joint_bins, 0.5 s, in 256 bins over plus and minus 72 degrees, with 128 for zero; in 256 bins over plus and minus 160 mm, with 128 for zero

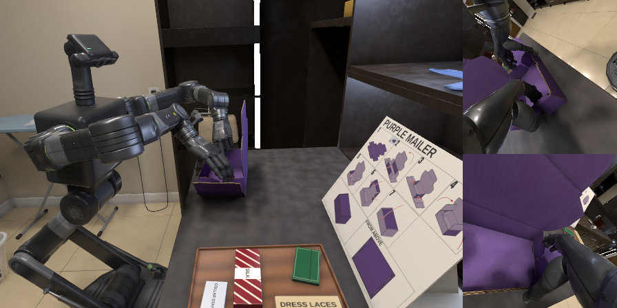R joints 113 26 -99 117 63 -98 111, 478 -83 63, 10 -4 -99, 92 -37 11, 96, tips 15 -15 122, 21 114 120, 4 110 124, -13 106 121, -28 104 102. L joints 105 48 -94 106 107 -55 -38, 480 111 46, 21 3 -98, -4 100 2, 19, tips 16 -34 123, 24 -68 125, 6 -67 125, -10 -41 62, -21 -40 56. Torso joints 228. Base. Camera 665 -903 484, -14 91 -39, 99 13 -4

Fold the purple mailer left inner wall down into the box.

128 128 128 128 128 128 128 255 128 125 126 128 128 128 128 130 127 128 133 126 128 132 125 123 133 132 129 133 133 122 0 129 123 127 128 131 128 128 131 127 127 128 127 128 128 127 128 128 128 128
